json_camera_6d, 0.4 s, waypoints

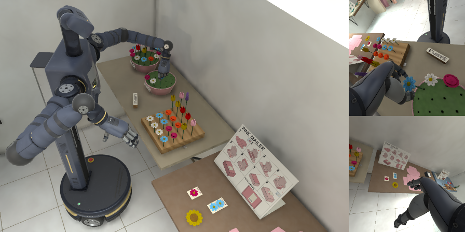R -210 94 1059, -7 71 70, 100 5 4, 96, tips 15 -12 123, 21 106 124, 4 106 125, -13 107 122, -28 104 102. L -93 -280 1915, -7 49 87, 20 -85 49, 27, tips 15 -18 124, 15 -74 125, 6 -45 63, -10 -43 56, -22 -42 51. Base. Camera 1321, 7 -71 -70
{"right": {"position": [-0.210, 0.094, 1.059], "rotation": [0.004, -0.703, 0.711, 0.998, 0.051, 0.045], "gripper": 0.096, "thumb": [0.015, -0.012, 0.123], "index": [0.021, 0.106, 0.124], "middle": [0.004, 0.106, 0.125], "ring": [-0.013, 0.107, 0.122], "little": [-0.028, 0.104, 0.102]}, "left": {"position": [-0.093, -0.280, 1.915], "rotation": [-0.978, -0.206, 0.036, 0.196, -0.847, 0.494], "gripper": 0.027, "thumb": [0.015, -0.018, 0.124], "index": [0.015, -0.074, 0.125], "middle": [0.006, -0.045, 0.063], "ring": [-0.010, -0.043, 0.056], "little": [-0.022, -0.042, 0.051]}, "base": [0.000, 0.000, 0.000]}

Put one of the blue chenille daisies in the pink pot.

{"right": {"position": [-0.210, 0.094, 1.059], "rotation": [0.004, -0.703, 0.711, 0.998, 0.051, 0.045], "gripper": 0.096, "thumb": [0.015, -0.012, 0.123], "index": [0.021, 0.106, 0.124], "middle": [0.004, 0.106, 0.125], "ring": [-0.013, 0.107, 0.122], "little": [-0.028, 0.104, 0.102]}, "left": {"position": [-0.094, -0.274, 1.924], "rotation": [-0.978, -0.204, 0.037, 0.195, -0.847, 0.494], "gripper": 0.011, "thumb": [0.016, -0.029, 0.122], "index": [0.016, -0.062, 0.123], "middle": [0.006, -0.044, 0.062], "ring": [-0.010, -0.043, 0.056], "little": [-0.021, -0.042, 0.051]}, "base": [0.000, 0.000, -0.001]}
